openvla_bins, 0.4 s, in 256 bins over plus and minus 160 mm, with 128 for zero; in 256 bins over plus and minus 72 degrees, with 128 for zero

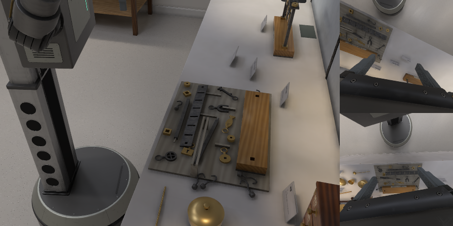R -140 -365 1095, 1 77 63, 5 -63 77, 110. L 147 -539 1339, 0 77 63, 5 -63 77, 110. Base. Camera 1647, 1 -77 -64

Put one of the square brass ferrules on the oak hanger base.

129 128 127 128 128 128 255 129 129 128 128 128 128 255 197 123 113
